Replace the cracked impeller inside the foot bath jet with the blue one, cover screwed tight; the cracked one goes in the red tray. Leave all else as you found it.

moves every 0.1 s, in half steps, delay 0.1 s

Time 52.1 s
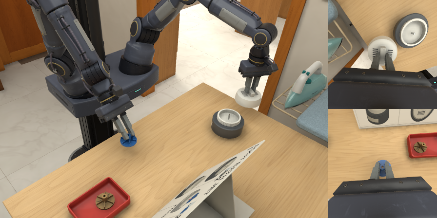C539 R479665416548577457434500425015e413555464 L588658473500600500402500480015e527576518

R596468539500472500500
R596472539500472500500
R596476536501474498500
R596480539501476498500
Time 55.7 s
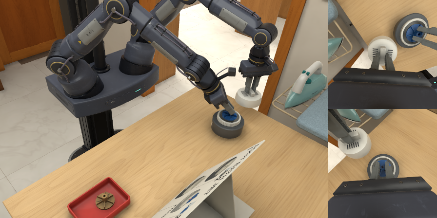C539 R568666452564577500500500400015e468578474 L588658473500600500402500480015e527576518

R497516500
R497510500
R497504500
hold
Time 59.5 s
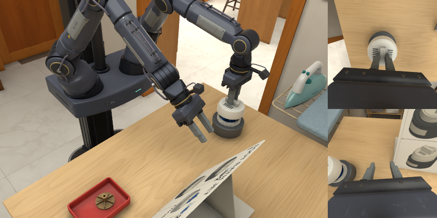C539 R540658410560571463447500415044e455568471 L566655452500600500427500432015e507578501

L502518504
L500524503
L499522502
L499518502
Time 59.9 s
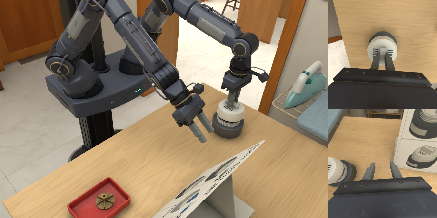C539 R540658410560571463447500415044e455568471 L567659452500600500427500432015e507579500

L499514502
L499510502
L499508502
hold
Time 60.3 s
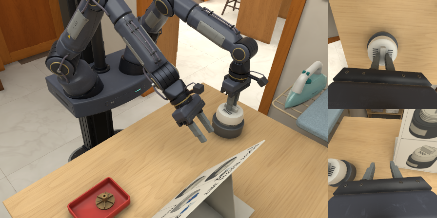C539 R540658410560571463447500415044e455568471 L566662452500600500427500432015e508580499

hold
L502504501500544500500
L502504501500588500500
L502504501500606500500
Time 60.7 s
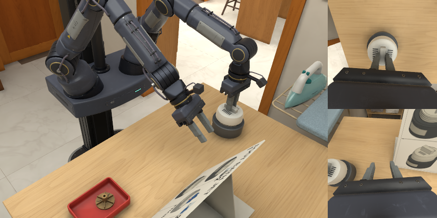C539 R539658410560571463447500415044e455568470 L566662452500600500419500442015e508580500

L500504503500606500500
L500504503500610500500
L499504502500606500500
L499504502500606500500
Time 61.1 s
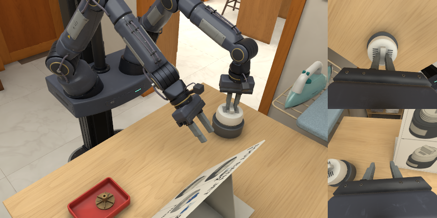C539 R540658410560571463447500415044e456568470 L567663452500600500402500518015e513578504

L499504502500608500500
L499504502500608500500
L498502503500608500500
L498502503500606500500
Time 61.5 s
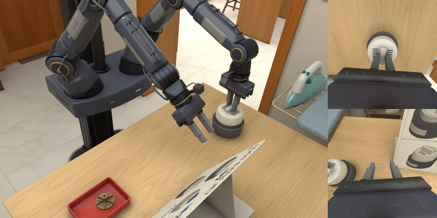C539 R540658410560571463447500415044e455568470 L567663452500600500445500583015e518577508

L498502503500608500500
L498502503500610500500
L496502505500608500500
L496502505500608500500
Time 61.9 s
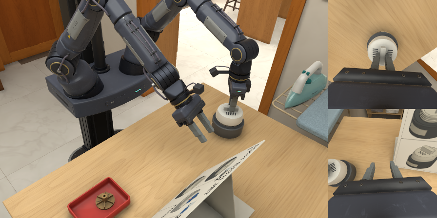C539 R540658410560571463447500415044e455568471 L567663452500600500521500598015e523577512

L496502505502606501500
L498502506503608500500
L498502506501610498500
L498502506500606500500
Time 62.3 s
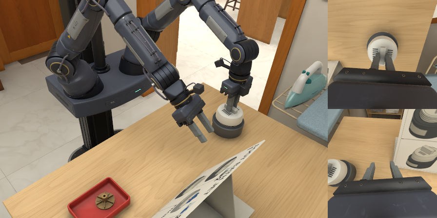C539 R540658410560571463447500415044e455568471 L567663452500600500586500552015e527578515

L498502506500608500500
L499502507501606498500
L499502507501608498500
L499502507501606498500
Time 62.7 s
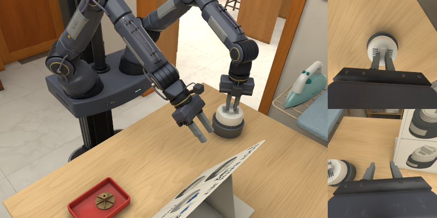C539 R540658410560571463447500415044e455568471 L566663451500600500597500474015e532579518

L501502506501606498500
L501502506501608498500
L502502507501608498500
L502502507501606498500
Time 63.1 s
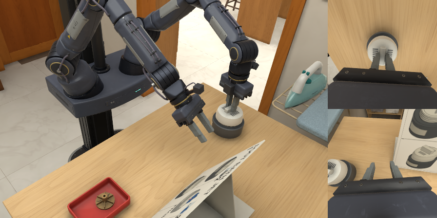C539 R540658410560571463447500415044e455568471 L566663452500600500549500413015e536581521

L504502505501608498500
L502502504501608498500
L502502504501606498500
L502502504501606498500
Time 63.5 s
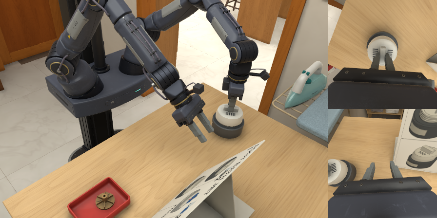C539 R540658410560571463447500415044e455568471 L566663452500600500471500404015e540584523

L502502504500600500500
L502502504498564499500
hold
hold
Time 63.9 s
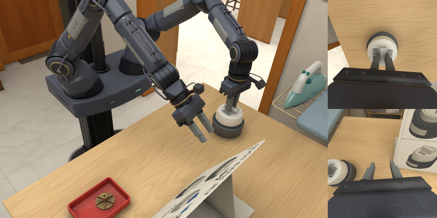C539 R540658410560571463447500415044e455568471 L566663452500600500418500442015e543586525

hold
L502502501501500498540
L502502501501500498540
L502502501500500500540
L500502503500500500540
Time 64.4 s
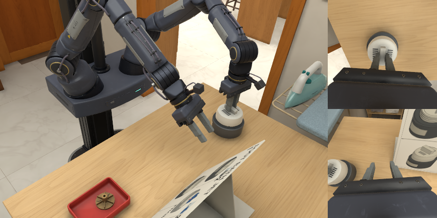C539 R540657410560571463447500415044e455568471 L566663452500600500417500444015e543586525

L499500502498500499540
L499496502500500497528
hold
hold
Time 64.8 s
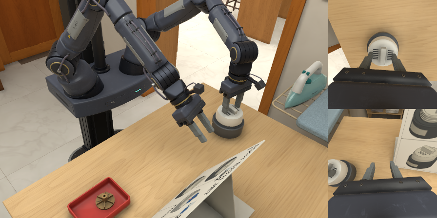C539 R540658410560571463447500415044e455568471 L567664452500600500418500443061e543586525

hold
hold
L497498500500478500500
L497498500500436500500
L497498500500406500500
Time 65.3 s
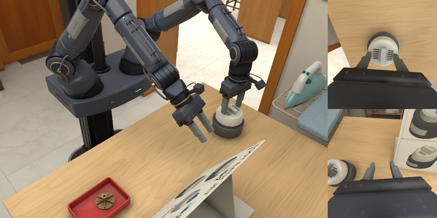C539 R540658410560571463447500415044e455568471 L567664452500600500421500438066e542586525

L497498500500398500500
L497498500500396500500
L497498500500398500500
L499498502500396500500
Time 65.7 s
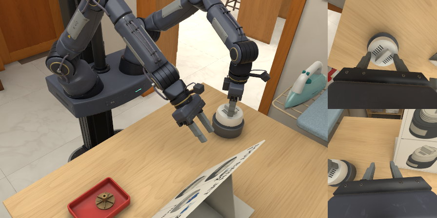C539 R540658410560571463447500415044e455568471 L567664452500600500483500401066e539583522

L496498502500394500500
L496498502500398500500
L497498500500396500500
L499498502500398500500
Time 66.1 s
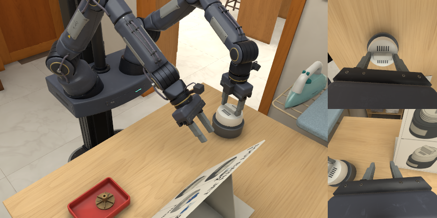C539 R540658410560571463447500415044e455568471 L566664452500600500559500419066e535581520

L499498502501398498500
L497498500501396498500
L497498500500396500500
L499498502500398500500
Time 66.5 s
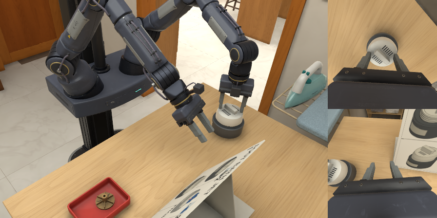C539 R540658410560571463447500415044e455568471 L566664452500600501599500484066e531579518

L497498500500396500500
L497498500500398500500
L497500500500396500500
L499500502500398500500
